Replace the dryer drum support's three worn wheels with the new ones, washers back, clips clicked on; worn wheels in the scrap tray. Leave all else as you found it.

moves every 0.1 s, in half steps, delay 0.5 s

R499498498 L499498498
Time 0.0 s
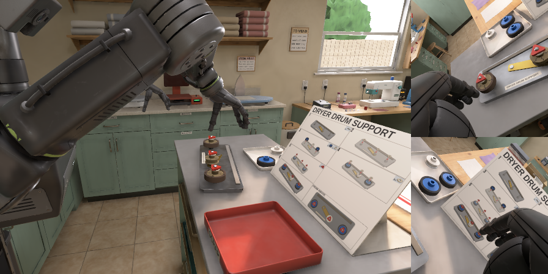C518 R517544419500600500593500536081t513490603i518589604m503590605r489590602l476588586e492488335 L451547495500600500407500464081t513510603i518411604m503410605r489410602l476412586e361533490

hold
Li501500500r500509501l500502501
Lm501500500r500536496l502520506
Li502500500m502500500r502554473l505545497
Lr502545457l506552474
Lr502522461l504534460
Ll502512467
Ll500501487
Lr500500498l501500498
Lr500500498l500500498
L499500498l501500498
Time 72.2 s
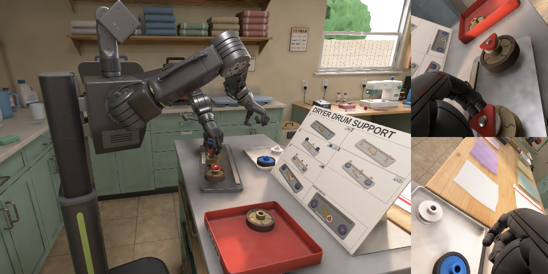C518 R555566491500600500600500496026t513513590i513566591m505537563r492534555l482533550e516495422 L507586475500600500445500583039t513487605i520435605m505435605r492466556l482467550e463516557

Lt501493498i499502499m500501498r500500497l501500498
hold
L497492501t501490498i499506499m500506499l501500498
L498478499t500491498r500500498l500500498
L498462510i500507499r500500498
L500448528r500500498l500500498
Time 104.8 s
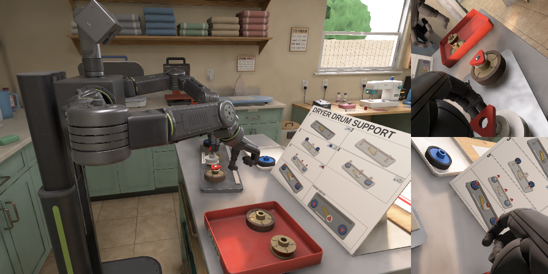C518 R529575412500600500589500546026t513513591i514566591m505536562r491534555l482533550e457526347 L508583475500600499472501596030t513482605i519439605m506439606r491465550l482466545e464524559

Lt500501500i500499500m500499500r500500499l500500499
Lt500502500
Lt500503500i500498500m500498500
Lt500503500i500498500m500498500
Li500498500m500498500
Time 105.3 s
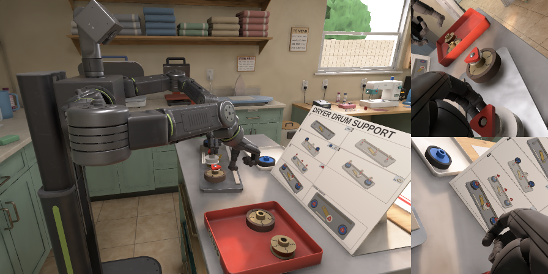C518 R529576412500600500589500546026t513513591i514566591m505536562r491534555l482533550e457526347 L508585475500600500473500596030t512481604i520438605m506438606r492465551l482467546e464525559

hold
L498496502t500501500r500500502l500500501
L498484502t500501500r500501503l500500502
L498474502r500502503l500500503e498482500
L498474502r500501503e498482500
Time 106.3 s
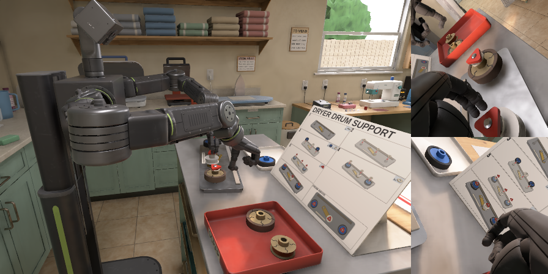C518 R529575412500600500589500546026t513513591i514566591m505536562r491534555l482533550e457526347 L508582475500600500473500596038t512486604i520435605m506435606r492467553l481467548e464523560

Lt500492500i500509500m500509500
Lt500488500i500512500m500511500
Lt501495500i500502500m500502500
Lt502482495i499508497m500508497r500500498l500500499
Lt500498500i500503500m500504500r500501500l500501500
Lt500494498i500505499m500504499r500500499
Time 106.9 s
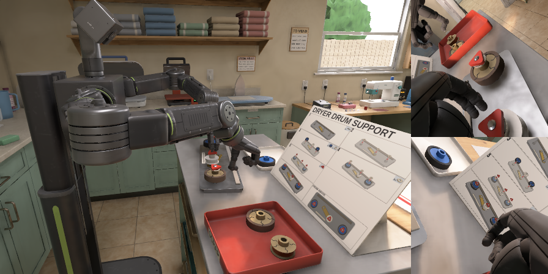C518 R529576412500600500589500546026t513513591i514566591m505536562r491534555l482533550e457526347 L508581475500600500473500596033t512483604i520438605m505438605r492466555l482467550e464522560

Lt502484493i499510497m500508497r500500499l500500499
Lt500503501i500499500m500499501r500500501l501500500
Lt501492498i499504499m500505499r500500499l500500499
Lt499511504i501495502m500496502r500500501l500500501
L496502498m500498501
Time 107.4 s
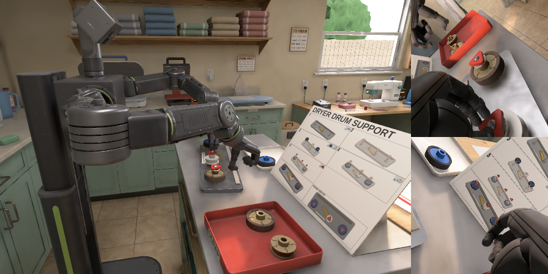C518 R529576412500600500589500546026t513513591i514566591m505536562r491534555l482533550e457526347 L508581475500600500473500596010t513471603i519448605m505448604r492467555l482467550e464522560

L498508496t499509503
L499514494
L498518498
L498520500
L498520502
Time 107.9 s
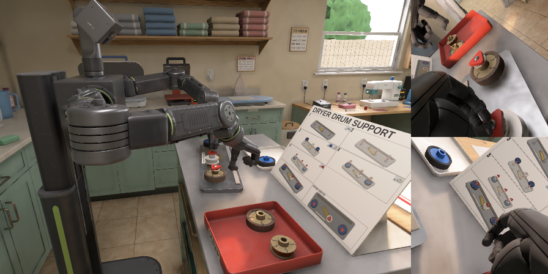C518 R529576412500600500589500546026t513513591i514566591m505536562r491534555l482533550e457526347 L508581475500600500473500596007t513469603i519449605m505449604r492467555l482467550e464522559

R498498502 L498526502
L498532502
Li500499501m500499501
L498530504
Lm501498502
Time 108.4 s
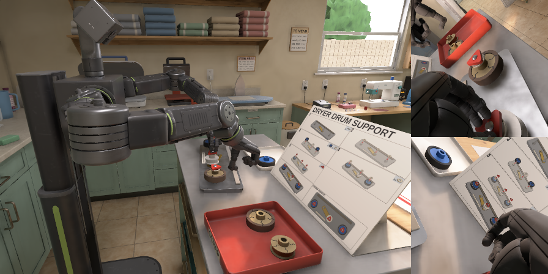C518 R529575412500600500589500546026t513513591i514566591m505536562r491534555l482533550e457526347 L508583474500600499473501596013t513474605i520448605m505448605r492466555l482467550e465523559

Lt500498500m501497502
hold
Li501497502m500496502
L497526506t500497500m500495502
L497510506t500497499i501496502
L498488500502498502500t500499500i501493502m500492502
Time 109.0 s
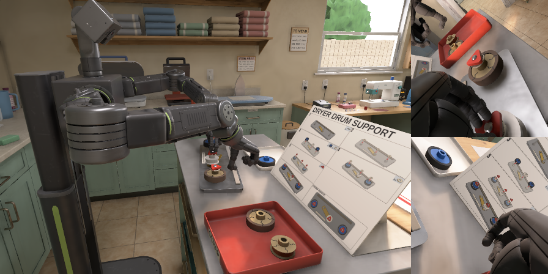C518 R529575412500600500589500546026t513513591i514566591m505536562r491534555l482533550e457526347 L508584474501600499473501596013t512475605i520449605m505450604r492466555l482467550e465524558

L498470478502494500500t500507499i501487501m500487501e506468483
L499456448502486500500t500514500i501481500m500481500
L500458407500478500500t500512500i500488499m500489499
L499474377500474500500i499497499m500498499
L501490359500472500500e541454374
L503500358500472498500m500503500
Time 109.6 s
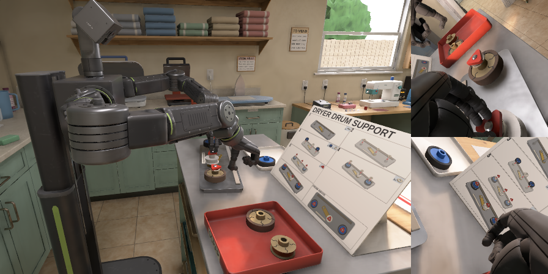C518 R529576412500600500589500546026t513513591i514566591m505536562r491534555l482533550e457526347 L508583474500600500472500596019t513475604i520444607m505442606r492466555l482467550e465523558

L503502378500474498500
L500502405498480498500i500501500m500501500
L498500441
hold
hold
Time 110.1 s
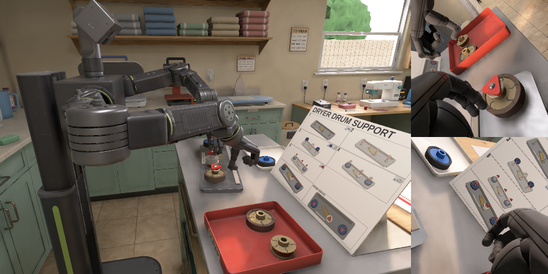C518 R529575412500600500589500546026t513513591i514566591m505536562r491534555l482533550e457526347 L509578452499600501457499590040t512486604i520434606m505434605r492466555l482467550e472514540

hold
hold
hold
L497516506
L495532510500502500500
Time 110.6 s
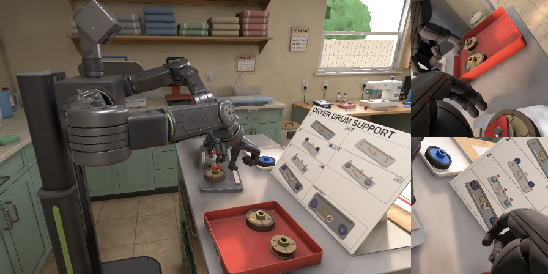C518 R529575412500600500589500546026t513513591i514566591m505536562r491534555l482533550e457526347 L509578440500600500450500586039t512487604i520435606m505435605r492466555l482467550e474512528

L497542512
L497542508
L498528504500502500500
L496518502
L496506502
hold
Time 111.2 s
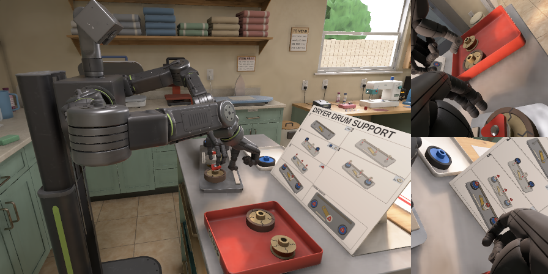C518 R529575412500600500589500546026t513513591i514566591m505536562r491534555l482533550e457526347 L509582441500600500450500587039t512487604i520435606m505435605r492466555l482467550e474514528

hold
Lt500495500i500506500m500506500
Lt500489500i500512500m500511500
Lt500488500m500511500
Lt500498499i500501499m500500499
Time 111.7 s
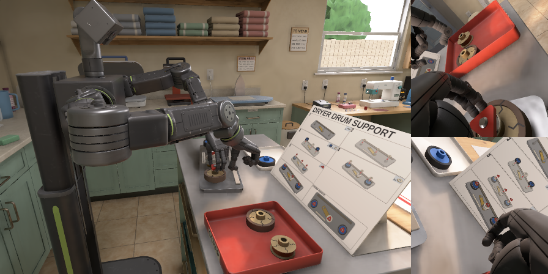C518 R529575412500600500589500546026t513513591i514566591m505536562r491534555l482533550e457526347 L509586441500600500451500587039t512487604i520435606m505435605r492466555l482467550e475516528

Lt501494498i499502498m500501498r500499498l500500498
Lt501492498m500502498r500500497l501500498
L498492502t501490498i499506499m500505498
L498480502t501491499r500500498l501499498e498488496
R491500509500496500500 L497464510r500500498l501500498
R481502524500488500500 L494448523r500500498
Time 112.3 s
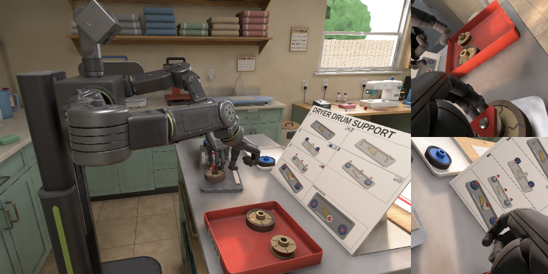C518 R529575412500600500589500546026t513513591i514566591m505536562r491534555l482533550e457526347 L509586441500600500451500587030t512483605i520440606m505440606r492466555l482467550e475516528

R467506547500476500500 L486450553r500500498l500500498
R455508568500466500500 L481462588
R445510583500458500500e525490515 L474480618m500504499r500500498l500500498e465482607
R440512592500456500500e530486519 L470490636e455490618
R438512594500454500500 L469496640e447494621
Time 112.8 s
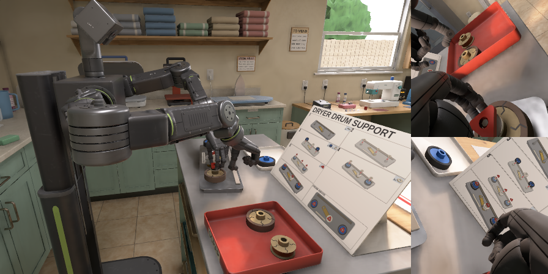C518 R529576412500600500589500546026t513513591i514566591m505536562r491534555l482533550e457526347 L509583441500600500451500587029t513482605i520440605m506440605r492466552l483467547e474513529

R436514594500454500500 L470500638i500505499r500499499l500499499e442502617
R441512584500456500500 L471500622
R451510569500464500500 L478500598
R465506549500474500500 L483500569
R479504528 Lm499504500r499499499l500499499
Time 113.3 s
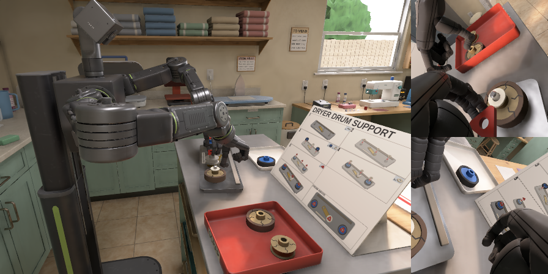C518 R520577426500600500576500565026t513513591i514566591m505536562r491534555l482533550e461524349 L506577459500600500451500587029t513482605i520440605m506440605r492466549l482467544e467509548

hold
hold
hold
hold
R496516500t500503500i500498500
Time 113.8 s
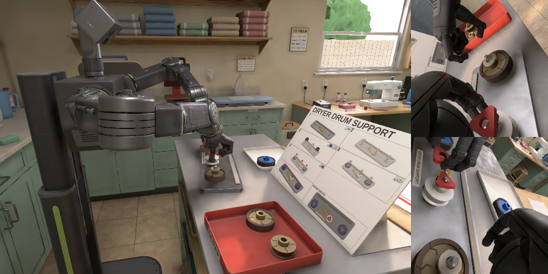C518 R511580439500600499557500582026t513513591i514566591m505536562r491534555l482533550e467523354 L502577479500600500451500587029t513482605i520440605m506440605r492465548l482466544e458510564

R496536500i500497499m500500499
R496556500502500500500t500502500i500498500m500501500
R496564500
R496562500t500502499i500497499m500500499r500500499l501500499
R496550500t500501500i500500501m500499500r501500500l501500500
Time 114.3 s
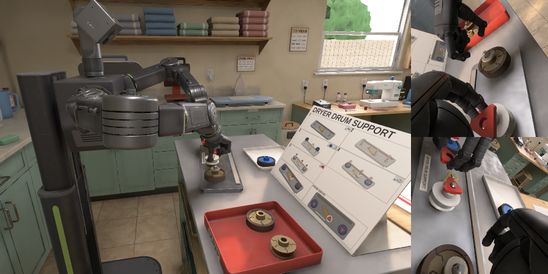C518 R510580440500600500556500583026t513513591i514566591m505536562r491534555l482533550e467523354 L501577480500600500451500587029t513482605i520440605m505440606r491465547l482465543e458511564

R498532500t500501500i500497500
R498518500i500500501m500500501r500500501l500500501
hold
hold
hold
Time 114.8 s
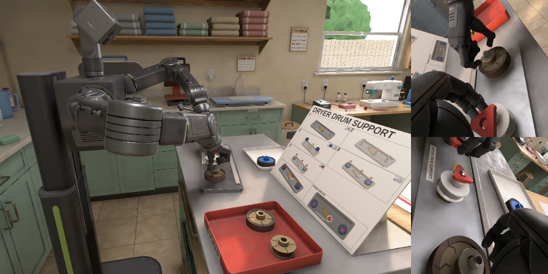C518 R510590440500600500556500583021t513516590i514562591m505537562r491534555l482533550e469527354 L501577480500600500451500587029t513482605i520440605m505440606r491465547l482465543e458511564

Rt500503500i500497500
Rt501508500i501491500
Rt501506500i501497500
Rt501503499i501497499m500500501r500500499l500500499
Rt501504498i501497498m500500498r500500497l501500498
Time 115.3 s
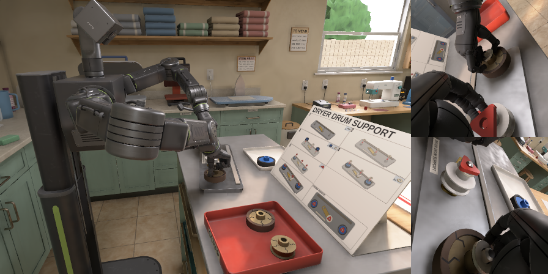C518 R510593440500600501556499583020t513517590i514562592m505537561r492534556l482533550e469528355 L501577480500600500451500587029t513482605i520440605m505440606r491465547l482465543e458511564

Rt500505498i500495498
Rt500506498i500495498m500500498l501500498
Rt500507498i500495498m500500498r500500498l501500498
R496496502m500500498r500500498
R496478502t501507498m500500498r500500498l500500498
R496452502m500500498r500500498l500500498
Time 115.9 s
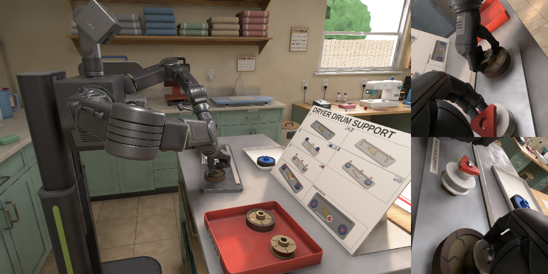C518 R510593440500600501556499583012t514522590i515555591m505537559r492534554l482533549e469528355 L501577480500600500451500587029t513482605i520440605m505440606r491465547l482465543e458511564

R498424502i501494498m500500498r500500498
R498406496498504500500m500500498r500500498l500500498e485468490
R504412464498516500500e463474474
R512430425500530500500
R518462385500542500500m500501498r500501499l500501499
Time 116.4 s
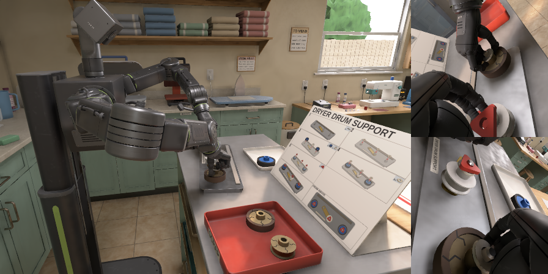C518 R510592440500600500556500583010t514523590i515555591m505537556r492533551l483533546e468527354 L502577480500600500451500587029t513482605i520440605m505440606r491465547l482465543e458511564

R523488360500548500500
R526510350500552500500
R526524346500552500500
R526532346498552500500t500506498r500501499l500501499
R526536346498552500500
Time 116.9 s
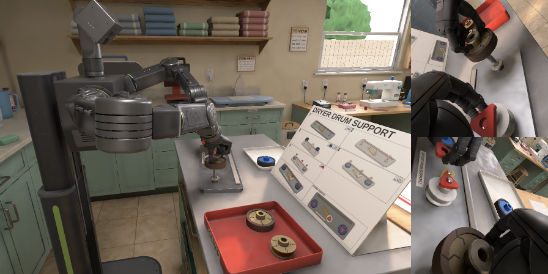C518 R512578434500600500563500578010t515524590i515555591m505537554r492533549l482533544e460525349 L501577481500600500451500587029t513482605i520440605m505440606r491465547l482465543e458511564

R526540344498554500500
R526540346498554500500
R524540348498554500500r499501499e448522493
R523538354498550500500
R519532377498542500500
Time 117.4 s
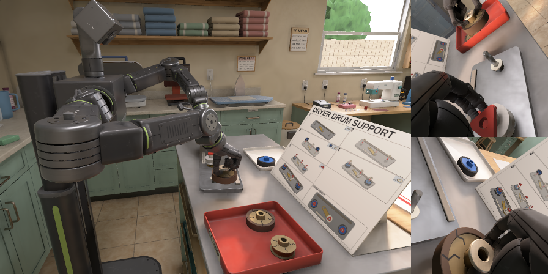C518 R517580406500600501585499553010t514524590i515555591m505538552r492534548l482534543e442532340 L501577480500600500451500587029t513482605i520440605m505440606r491465547l482465543e458511564

R514524405498532500500
R508514443498520500500
R503506470
hold
hold
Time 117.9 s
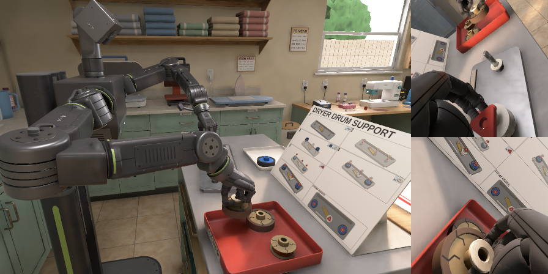C518 R522588377500600501598500522010t514524590i515555591m505538552r491536547l482535543e432536338 L501577480500600500451500587029t513482605i520440605m505440606r491465547l482465543e458511564

Lt500490498i499505499m501504498r500499499
hold
R498502502 Lt500489497m500505498
R498518500 Lt501487497i499506499
R498538500
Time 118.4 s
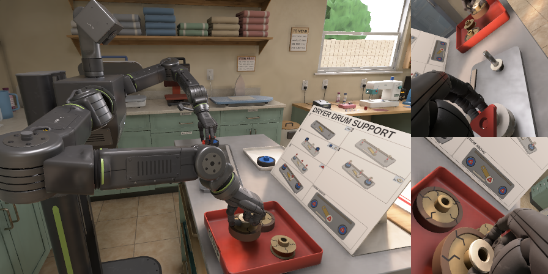C518 R524590368500600501599500511010t514524590i515555591m505538552r491536547l482535543e431536338 L501577480500600500451500587029t513482605i520440605m505440606r491465547l482465543e458511564

R498550500
R498550500
R498536500
Rt501504498i501495498
Rt500501499i500498499
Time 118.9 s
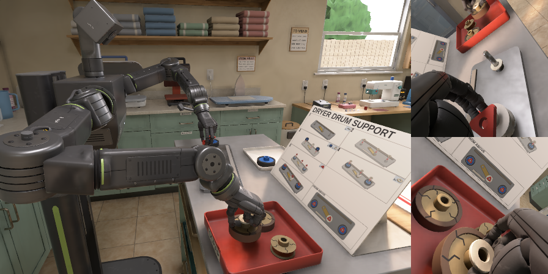C518 R524592367500600500599500511010t514524590i515555591m505538552r491536547l482535543e431536338 L501577480500600500451500587029t512482604i520440605m505440605r491464547l482465543e458511564

Rt500499500i500501500
hold
Rt500498500i500502500
Rt500497500i500502500
Rt499494500i499506500m500499502r500499501l500500501
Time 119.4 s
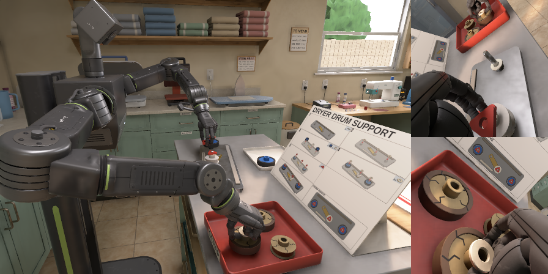C518 R524599367500600500599500511010t514524590i515555591m505538552r491536547l482535543e433536338 L501577480500600500451500587029t512482604i520440606m505440605r491464547l482465543e458511564

Rt499494500i499506500m500499505r500498503l501498502
Rm500498506r500499505l501499504
Rm500499506l500499503
R498496502m500500505r500500502l500500502
R497488506m500500504r500501503l500499504
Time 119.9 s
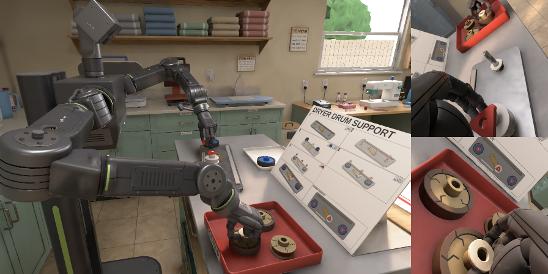C518 R524600367500600500599500511015t514521590i514558591m505538552r491536547l482535543e433536338 L501577480500600500451500587029t512482604i520440606m505440605r491464547l482465543e458511564

R497482508
R497482508
Rr500500501
hold
Rr500499501
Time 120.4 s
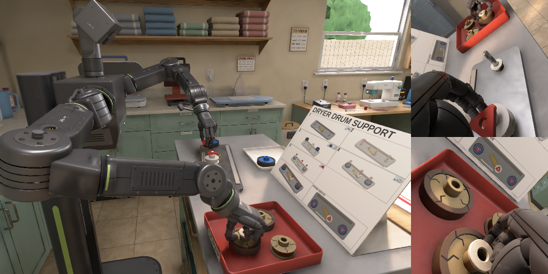C518 R524599367500600500599500511022t513515590i514563591m505536560r491534552l482533546e433536338 L501577480500600500451500587029t512482604i520440606m505440605r491464547l482465543e458511564

hold
Rt501505500i501495500r500499501
hold
hold
Ri500495500
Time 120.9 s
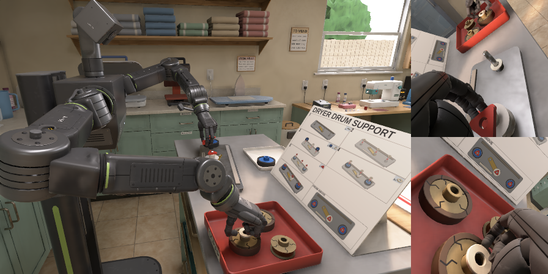C518 R524597368500600500599500511022t513515590i513563591m505536562r491534555l482532550e433536338 L501577480500600500451500587029t512482604i520440606m505440605r491464547l482465543e458511564

Rt500499500i500498500
Rt500502499i501496498m500500498r500500498l501501499
Rt500505498i501495497m500500497l501501498
Rt500506498r500500497
R498484502t500507498i500494498m500500497l501500498 L491500509
R498464502i501494499m500500497r500500498l501500498 L479500524
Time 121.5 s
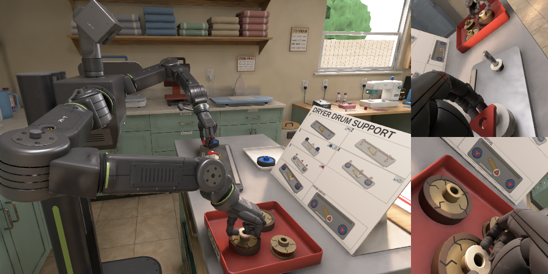C518 R524597368500600500599500511016t514519591i514558592m505536562r491534555l482532550e433536338 L501577480500600500451500587029t512482604i520440606m505440605r491464547l482465543e458511564

R499446524500496500500r500500498 L461498544
R501440564500492500500i501494499m500500497r500500498l500500498 L443498562e446500557
R503446605500488500500 L436498570e437500560
R506458635500484500500m500500497r500500498l500500498 L443500562
R506468651500484500500 L459500546
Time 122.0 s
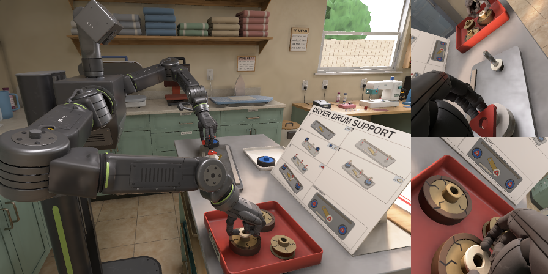C518 R524596368500600500599500511014t514520590i514557590m505536558r492534552l483533547e432536338 L501577481500600500451500587029t512482604i520440606m505440605r491464547l482465543e457511565

R508474658500482500500 Lt502488498
R505476659500482500500m500501499r500501498l500501499e603462539
R505478659500482500500e610456548
R505476659500482500500
R505476659500482500500
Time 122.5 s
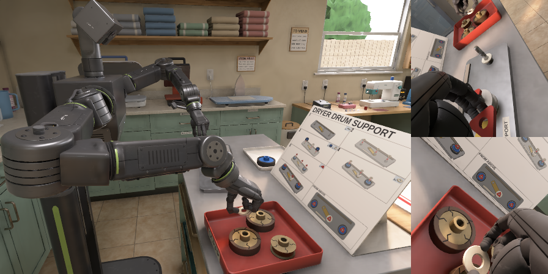C518 R525587383500600500599500517014t514520591i515557591m505536554r492534550l482533545e440533340 L492577491500600500451500587029t512482604i520440606m505440605r491464547l482465543e447511575

R505476661500482498500
R505476661502482498500
R505478661502482498500e604462599
R505478661502482500500e599462611
R514480658502482500500
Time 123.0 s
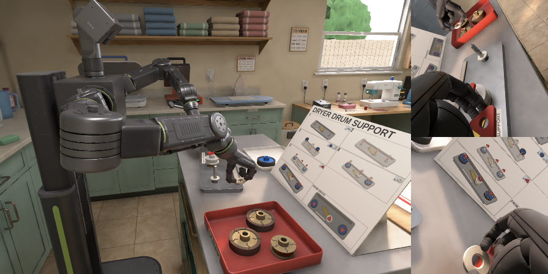C518 R527583413500600499596500528014t514520591i515557591m505537553r492534548l482534544e460526349 L490577493500600500451500587029t513482605i520440606m505440605r491464547l482465543e445511577

R526486656502484500500
R547500646500484500500
R573514630502484498500
R597528611502482498500
R615540592502482498500
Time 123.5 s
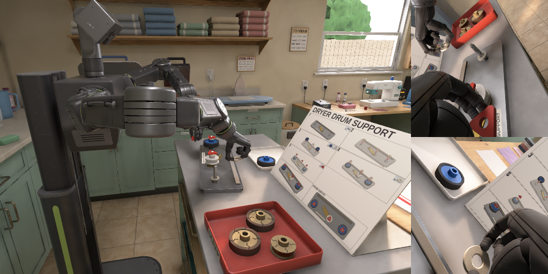C518 R529579443500600500592500539014t514520591i515557591m505537553r492534548l482534544e480518367 L490577494500600500451500587029t513482605i520440606m505440605r491464547l482465543e445511577

R624546579502482498500
R627548570500484498500
R616544560500486496500
R596534546500488496500
R567524529502492496500
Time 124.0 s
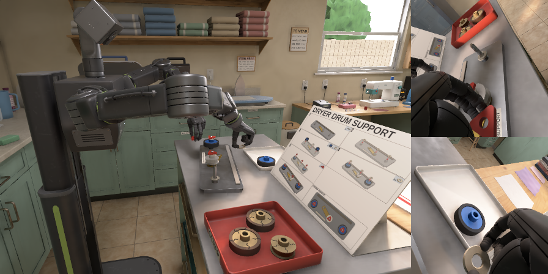C518 R540580469499600500587501549014t514520591i515557591m505537553r492534548l482534544e493520391 L490577494500600500451500587029t513482605i520440606m505440605r491464547l482465543e445511577

hold
R518506502
L496498498
Lt500488497m500505499
hold
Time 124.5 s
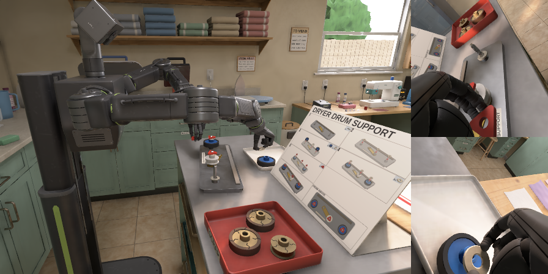C518 R562588482499600499582501558014t514520591i515557591m505537553r492534548l482534544e497530412 L490577494500600500451500587029t513482605i520440606m505440605r491464547l482465543e445511577

hold
hold
hold
R497498494t501507497m500501500r500501499l500501499 L498500498
L498500496
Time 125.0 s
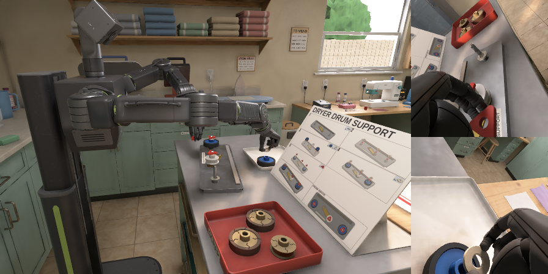C518 R565590483500600500581500559014t514520591i515557591m505537553r492534548l482534544e497531414 L490577494500600500451500587029t513481604i520440606m505440605r491464547l482465543e445511577

hold
hold
hold
hold
R498514498
R500530498
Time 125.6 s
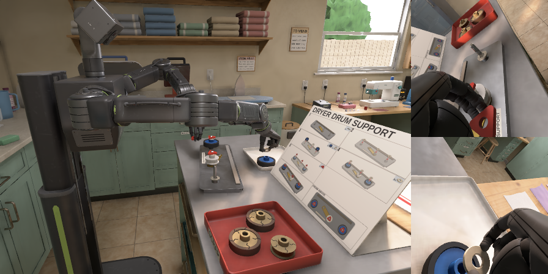C518 R566590483500600500581500559015t514520591i515557591m505538553r492535547l482535543e498531414 L490577494500600500451500587029t512481604i520440606m505440605r491464547l482465543e445511576

R500538498
R500536500
R498526500
R496514500t501505498i501495499r500501500
Rt500502499i500498500
Rt500499500i500501500r500499500 Lt502488497
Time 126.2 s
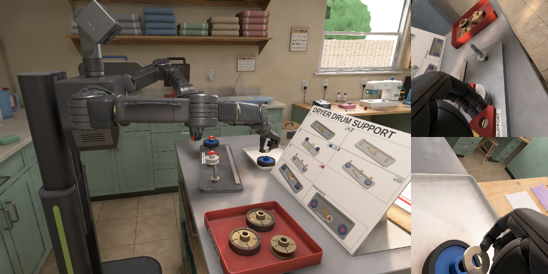C518 R566592483500600500581500559015t514520591i515557591m505538553r492535547l482535543e497533414 L490577493500600500451500587029t512481604i520440606m505440605r491464547l482465543e445511576

Rt500498500r500499500
Rt500497500i500502500
Ri500502500
Rt499496500i499504500
Ri499504500m500499504r500500501l500499503
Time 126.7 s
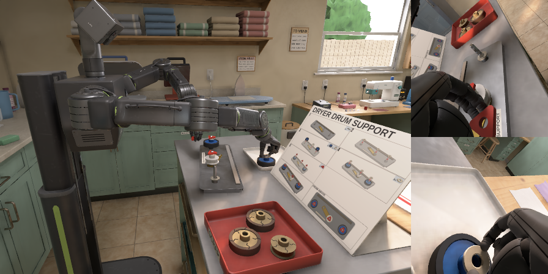C518 R566596483500600500581500559015t514520591i515557592m505538553r492536547l482535543e497535415 L490577493500600500451500587029t512481604i520440606m505440605r491464547l482465543e445511576

Rt499498500m500498506r500499505
Rm500498506r500499504l501498505
Rm500500505l500500503
R498506500m500500504r500500504l500500502
R496514500l500500501
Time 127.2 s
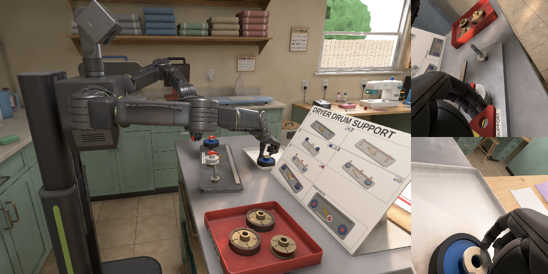C518 R566597483500600500581500559021t514516591i514561592m505538553r492535547l482535543e497535415 L490577493500600500451500587029t513481604i520440606m505440605r491464547l482465543e445511576

R496520500r500500504l500500501
R496520498l501499502
R496514498
hold
hold
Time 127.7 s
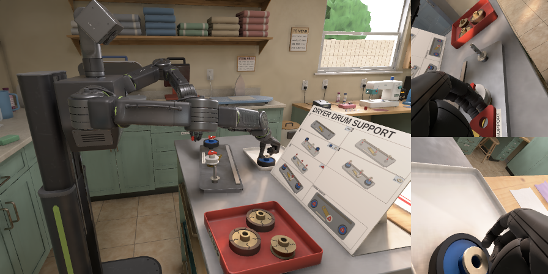C518 R566597483500600500581500559022t513515591i514563592m505536561r492534553l482534548e497536415 L490577493500600500451500587029t513481604i520440606m505440605r491464547l482465543e445511576

hold
Rt501506500i501494500
Rt501512500i501489500
Rt500504499i500498499
Rt500504498i500497498m500500499r500500498l500500499
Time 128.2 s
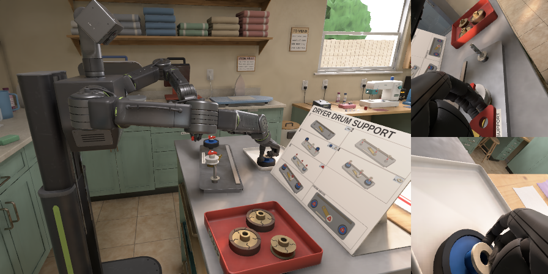C518 R566600483500600500581500559022t513515591i514563592m505536561r492534556l482533550e497537415 L490577493500600500451500587029t513481604i520440606m505440605r491464547l482465543e445511576

Rt501504497i501496497m500500497l500500498
Rt501505498r500500497
Rt501505499i501495499m500500497l501500498
Rt501506499m500500497r500500498l501500498
R498488500i501495499r500500498
